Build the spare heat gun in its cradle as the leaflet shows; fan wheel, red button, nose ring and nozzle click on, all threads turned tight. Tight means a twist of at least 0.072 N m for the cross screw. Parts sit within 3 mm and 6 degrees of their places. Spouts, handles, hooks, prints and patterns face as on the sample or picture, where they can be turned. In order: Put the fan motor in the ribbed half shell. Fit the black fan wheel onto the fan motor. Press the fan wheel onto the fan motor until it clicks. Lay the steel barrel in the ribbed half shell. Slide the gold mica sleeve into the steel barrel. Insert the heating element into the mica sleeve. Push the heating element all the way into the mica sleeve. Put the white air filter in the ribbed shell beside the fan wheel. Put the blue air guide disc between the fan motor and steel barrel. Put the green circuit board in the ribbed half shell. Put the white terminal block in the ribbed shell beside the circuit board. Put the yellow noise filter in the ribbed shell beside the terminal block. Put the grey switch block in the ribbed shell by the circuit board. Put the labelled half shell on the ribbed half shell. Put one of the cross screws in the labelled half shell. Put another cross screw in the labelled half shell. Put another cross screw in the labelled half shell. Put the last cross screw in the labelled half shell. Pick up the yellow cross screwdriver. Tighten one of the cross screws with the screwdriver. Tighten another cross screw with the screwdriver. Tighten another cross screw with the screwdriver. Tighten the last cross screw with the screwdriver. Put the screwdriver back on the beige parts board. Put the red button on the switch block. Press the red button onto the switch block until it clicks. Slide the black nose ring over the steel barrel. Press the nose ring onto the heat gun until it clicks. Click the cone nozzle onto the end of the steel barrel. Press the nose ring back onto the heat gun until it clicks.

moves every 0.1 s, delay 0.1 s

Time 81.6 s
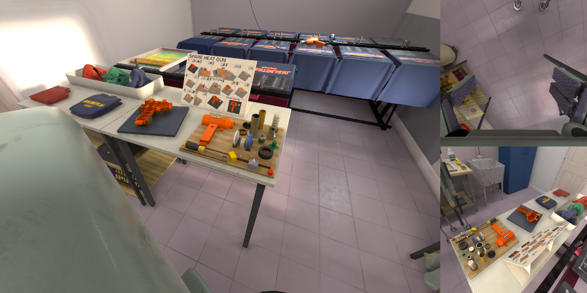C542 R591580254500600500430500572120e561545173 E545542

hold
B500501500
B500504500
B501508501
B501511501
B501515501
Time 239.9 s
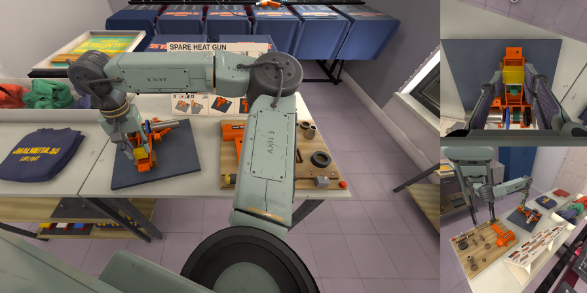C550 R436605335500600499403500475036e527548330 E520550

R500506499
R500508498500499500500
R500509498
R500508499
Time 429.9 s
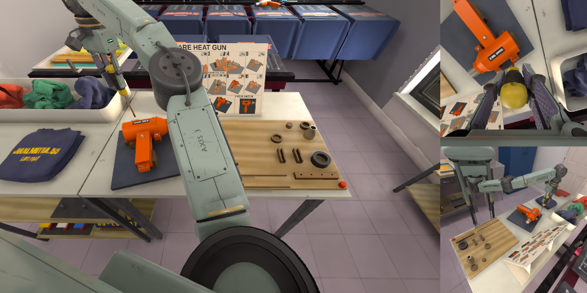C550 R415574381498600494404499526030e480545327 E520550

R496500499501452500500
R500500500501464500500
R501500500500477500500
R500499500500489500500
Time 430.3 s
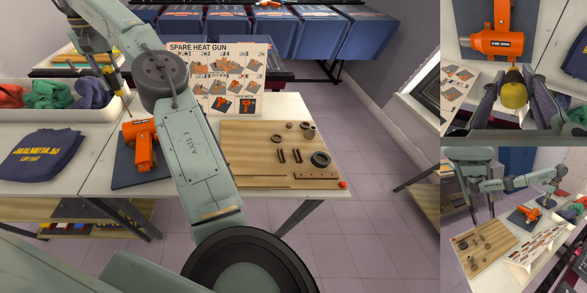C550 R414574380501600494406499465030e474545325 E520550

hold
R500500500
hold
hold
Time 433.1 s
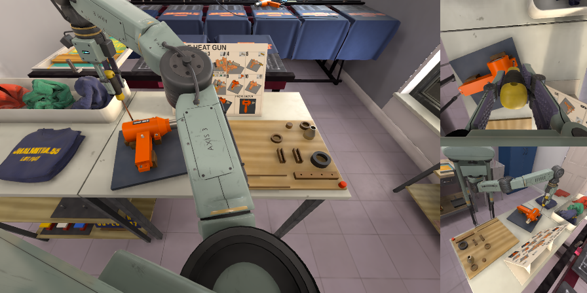C550 R412577381494600502519499598030e485545329 E520550

R502502501499558499500
R502502501499559499500
R502502501499557499500
R502502500499557499500
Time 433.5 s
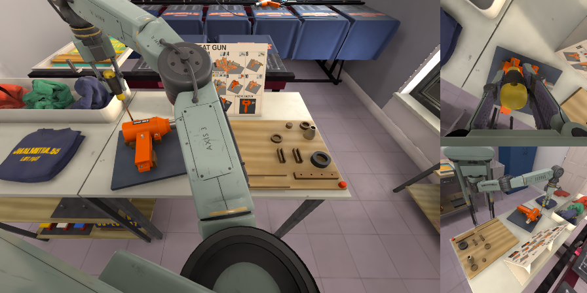C550 R413577382497600505588500548030e485543328 E520550

R502502499499557499500
R502502499499557499500
R502502499499559500500
R502502498499559500500
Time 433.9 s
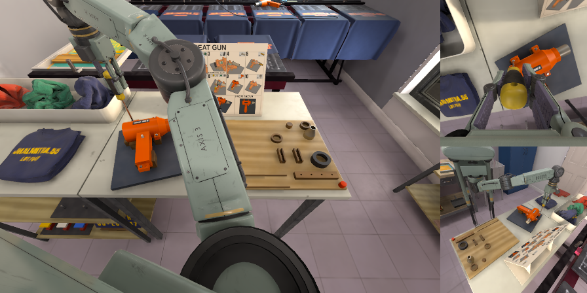C550 R414577382502600505594500465030e483542327 E520550

R502502498499557500500
R501502498499556499500
R500502498499555499500
R500502497499547499500
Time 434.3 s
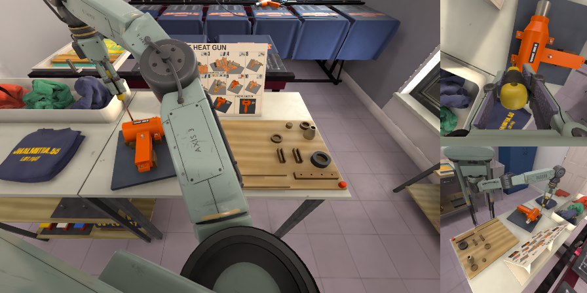C550 R414577381504600502545500411030e480541326 E520550

R500501498499532500500
R500498499
R500496499499498500500
R500494499500483500500
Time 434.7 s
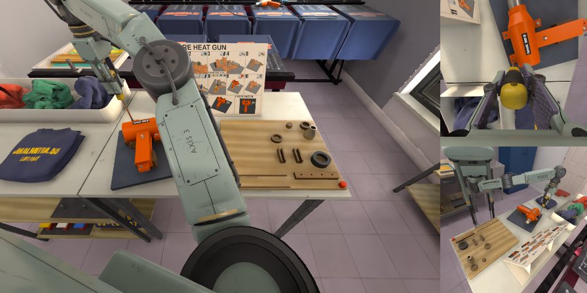C550 R414577381505600499497499400030e477541325 E520550

R500495500500473500500
R500498502500460500500
R499500502500448500500
R499500502500445500500
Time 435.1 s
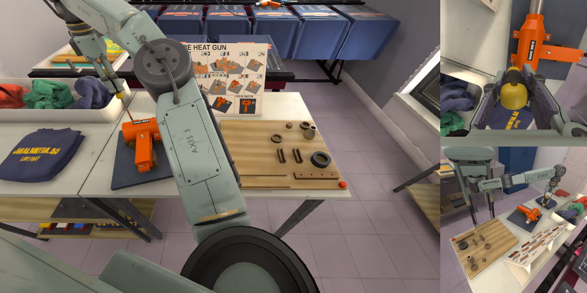C550 R414576381505600502546499411030e478541325 E520550

R498499501500443501500
R498499501500442501500
R499500501500443500500
R498500500500443500500
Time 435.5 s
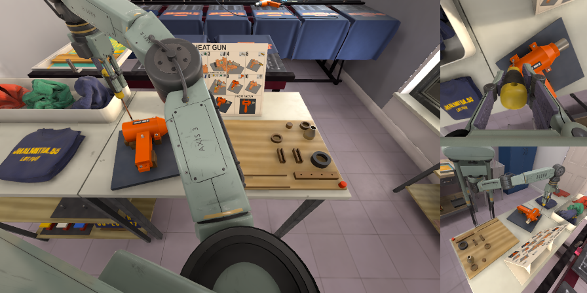C550 R414575381501600505597500477030e481541326 E520550

R498500500500443500500
R498500499500442500500
R498500499500443500500
R498500499499442500500
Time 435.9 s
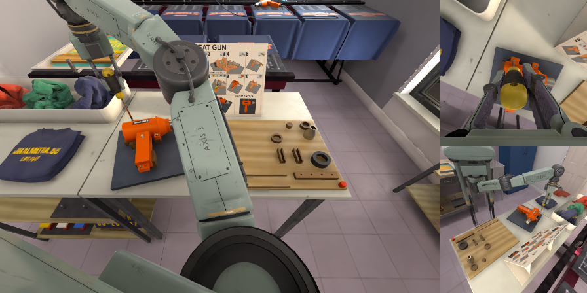C550 R413576381497600505581500559030e484542327 E520550

R499500498499443500500
R499500498500442501500
R500500498500442501500
R500500498500442500500
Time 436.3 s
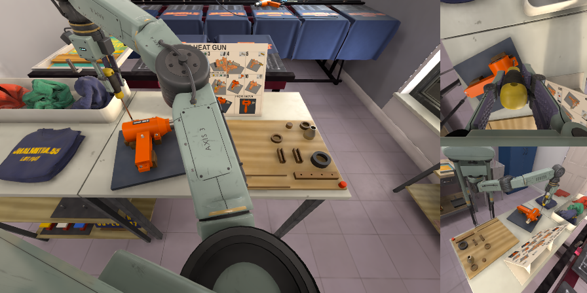C550 R412576381494600500507500600030e483544328 E520550

R500500498500443500500
R501499498500443500500
R502499498500443500500
R502500498500442500500
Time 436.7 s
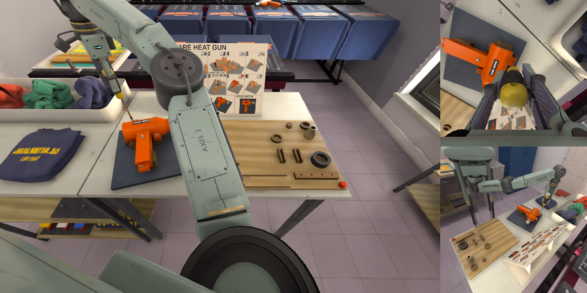C550 R413575380496600496430500571030e481545328 E520550

R502500499500443500500
R502501500500454500500
R501501500500467500500
R500502500500482500500
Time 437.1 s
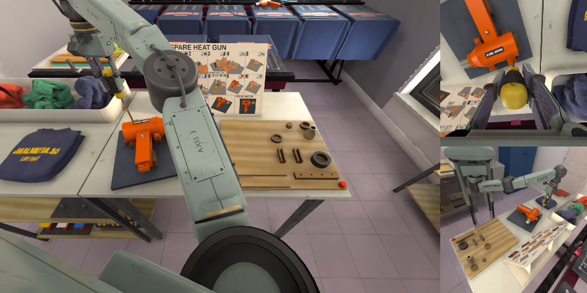C550 R413576379499600494400499504030e478546327 E520550

R500503500
R500504500500499500500
R500504500
R500503499
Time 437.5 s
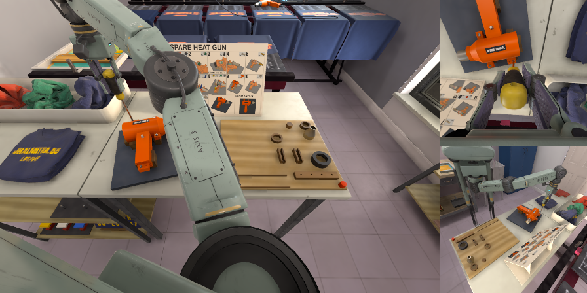C550 R413577379500600494400499494030e478547327 E520550

hold
hold
R500502500499504500500
R499502500499509500500
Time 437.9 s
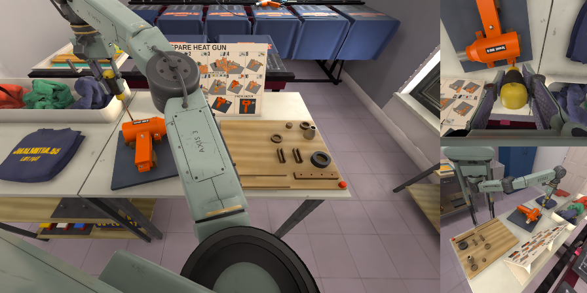C550 R413577379500600495400499495030e478547328 E520550

R499502500499518500500
R499501500500527500500
R499501500500540500500
R498501501499552500500
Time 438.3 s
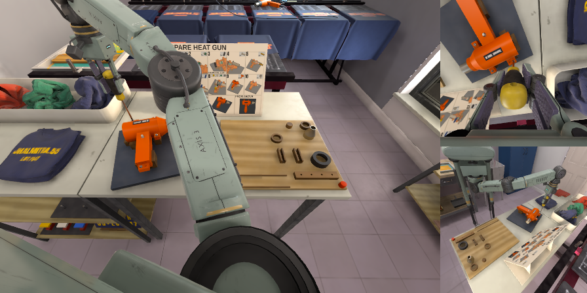C550 R413577379498600495404499526030e479547328 E520550

R498501501499557500500
R499501501500557500500
R499501501500558500500
R500501502499558500500
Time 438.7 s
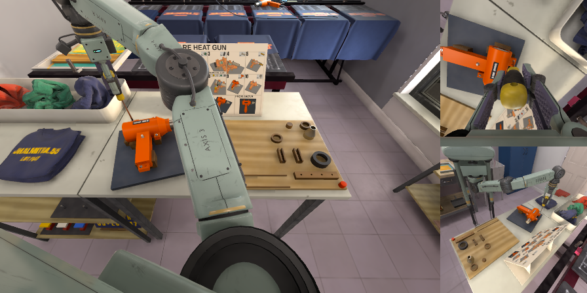C550 R412577380494600498456499590030e483546329 E520550

R500501502499558499500
R500501502499557499500
R501501501499557499500
R501501501500558499500
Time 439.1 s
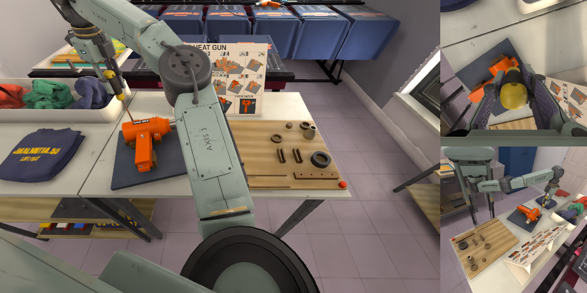C550 R412577381495600503541500591030e485545329 E520550

R502501501499556500500
R502501501499558500500
R502501500499557499500e493501498
R501501499499557499500
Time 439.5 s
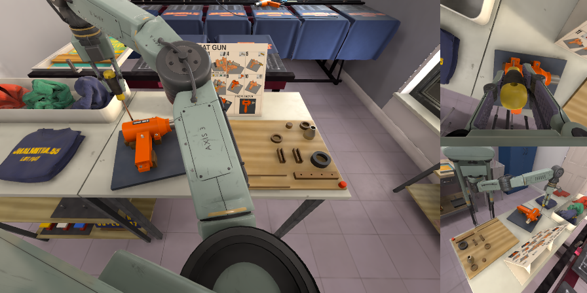C550 R413577382498600505596500529030e485543328 E520550

R502501499499558499500
R502501499499558500500
R502501499499557500500
R502501498499557499500
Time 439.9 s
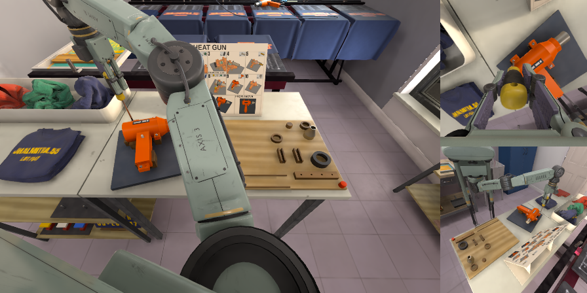C550 R414577381503600504584500446030e482542327 E520550

R501500498499558499500
R501500497499555499500
R501500498499545500500
R501500498499532500500
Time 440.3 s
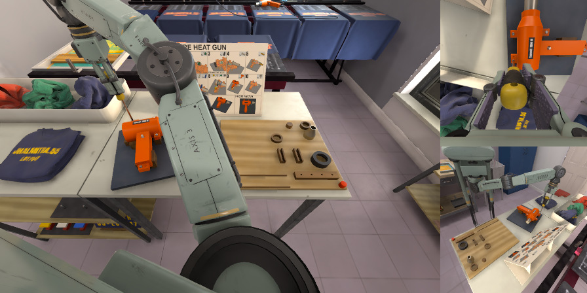C550 R414577381505600500516500401030e478542325 E520550

R500497499499514500500
R500495499499497499500
R500494499500483500500
R500496501501473500500
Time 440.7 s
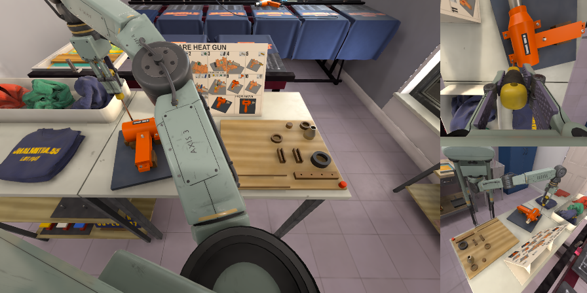C550 R414576380505600499503498400030e477542325 E520550

R500498502500460500500
R499499502500449500500
R499500502500444501500
R499500501500443501500
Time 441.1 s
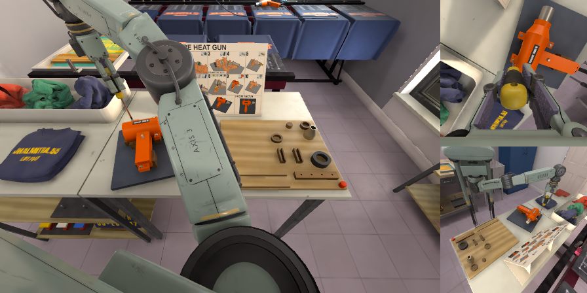C550 R414575381504600503564499423030e478541325 E520550

R498499501500443500500
R498499501500443500500
R497500500500442500500
R498501500500443501500
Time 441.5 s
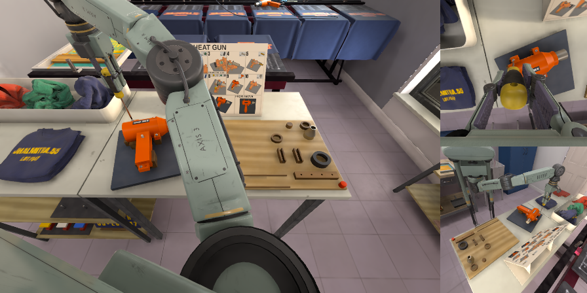C550 R413575381501600505600500498030e481542326 E520550

R498500500500443501500
R499499499500443500500
R499499498500443500500
R499500498500442500500
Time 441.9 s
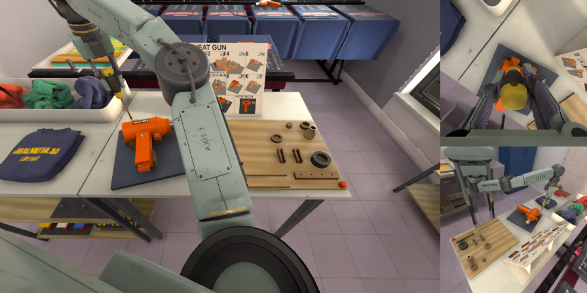C550 R413575381496600504566500575030e484543328 E520550

R499500498500443500500
R499500498500443500500
R500500498500442500500
R501500498500443500500
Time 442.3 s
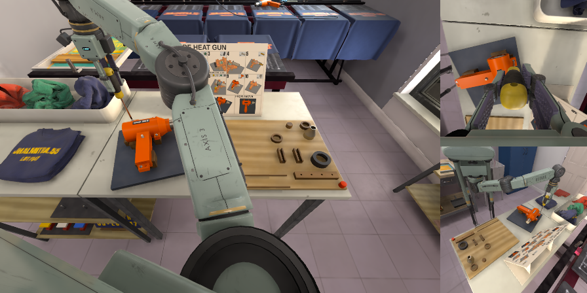C550 R412575380494600499485500599030e483545328 E520550

R501500498500443500500
R501500498500442500500
R502500499500444500500
R502500499500446500500
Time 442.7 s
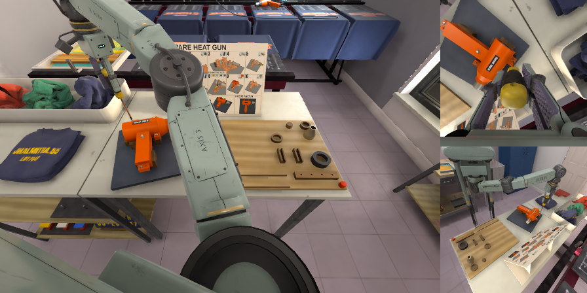C550 R413575379496600495416499554030e480546328 E520550

R502500499500454500500
R501501500500468500500
R500502500500483500500
R500503500500494500500
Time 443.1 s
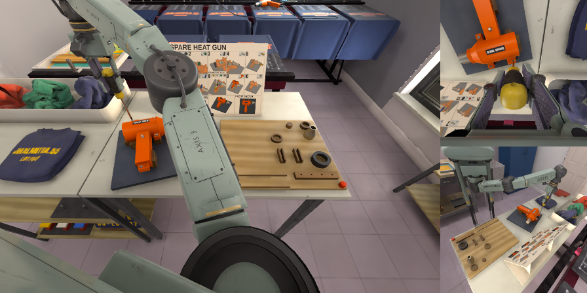C550 R413576379499600494400499496030e478546327 E520550

R500504500
R500504500
hold
hold
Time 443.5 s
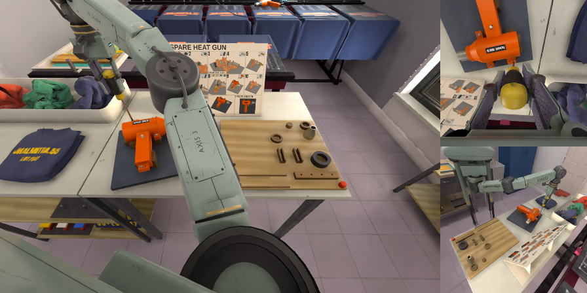C550 R413577379500600495400499494030e478547327 E520550

R500502500499512500500
R499502500499526500500
R499500500499541500500
R498500500499553500500
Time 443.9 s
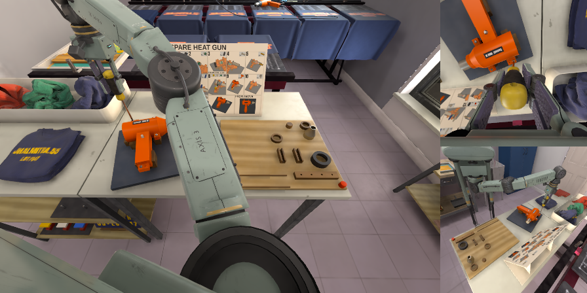C550 R413577380498600495402499520030e479547328 E520550

R498500500499557500500
R498500500500558500500
R499500501500559500500
R500500502499558500500
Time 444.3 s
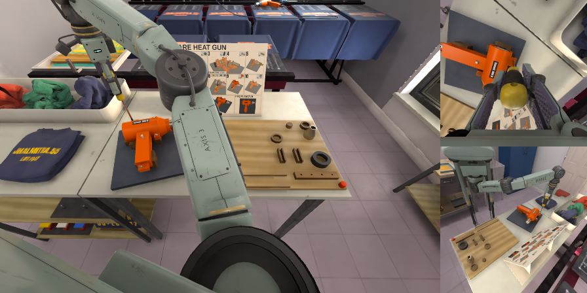C550 R412577380495600498451499587030e482546329 E520550

R500500502499559500500
R500500501499557500500
R501500501499559500500
R501500501499559500500
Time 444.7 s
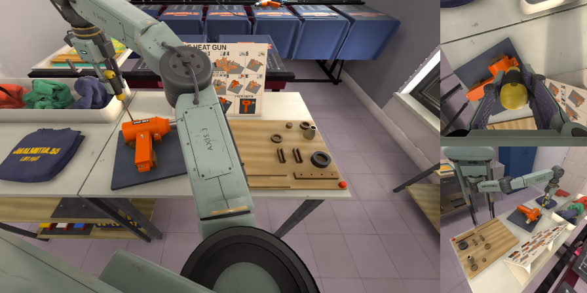C550 R412577381495600502536500593030e485545329 E520550

R501500501499559500500
R501500501499558499500
R502500500499559499500
R502500500499558500500
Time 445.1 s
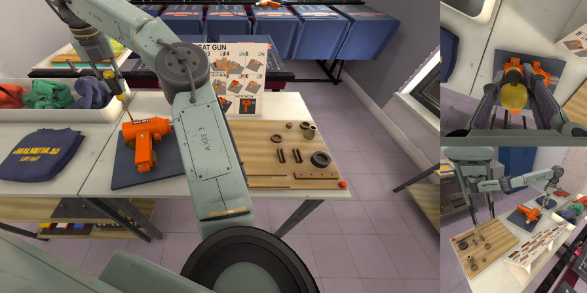C550 R413577382499600505595500531030e484543328 E520550

R502500499499558500500
R502500499499558499500
R502500498499557499500
R502500498499558500500
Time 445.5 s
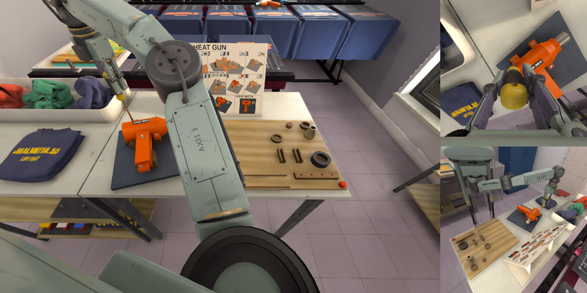C550 R414577381503600504585500447030e481542326 E520550

R502500497499559500500
R501500497499557499500
R501500498499545499500
R500500498499533500500
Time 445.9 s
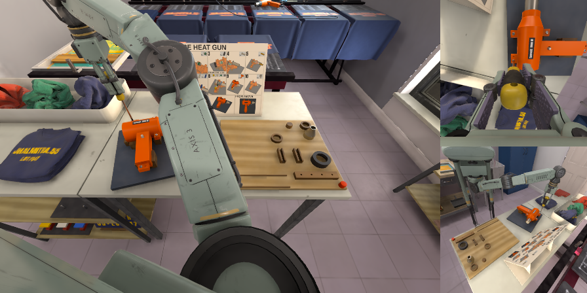C550 R414577381505600500517500401030e479542325 E520550

R501497499499514500500
R500494499499497500500
R500494500499484500500
R500496501500473500500
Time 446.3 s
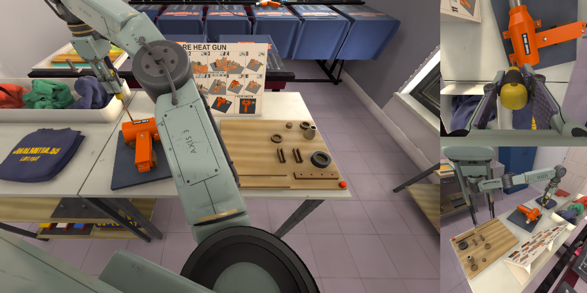C550 R414576380505600499503499400030e477541325 E520550

R500499502501459500500
R499499502501449500500
R499499502500444500500
R498500501500444501500
